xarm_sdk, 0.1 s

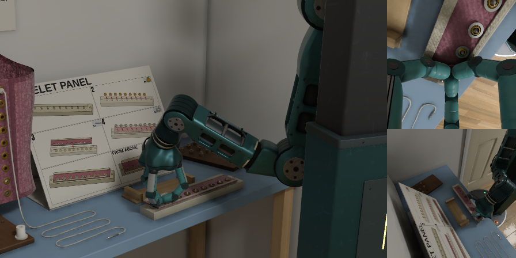R 266 279 776, 0 0 -100, -95 -31 0, 5, tips 0 -11 136, 9 5 135, -9 5 136. Base. Camera -1028 729 1391, 88 -36 -30, -37 -93 3
arm.set_servo_cartesian([266.2, 279.1, 776.4, 179.8, -0.1, -72.0])
arm.set_gripper_position(26)
arm.move_thumb(0.0, -11.0, 135.7)
arm.move_index(9.1, 5.3, 135.5)
arm.move_middle(-8.8, 5.1, 135.7)
base.move(0.0, 0.0, 0.0)

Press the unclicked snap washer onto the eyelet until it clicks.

arm.set_servo_cartesian([266.2, 279.1, 761.4, 179.7, -0.1, -72.0])
arm.set_gripper_position(39)
arm.move_thumb(0.0, -12.2, 136.3)
arm.move_index(10.8, 5.5, 136.5)
arm.move_middle(-10.1, 5.7, 136.7)
base.move(-0.1, -0.1, 0.0)
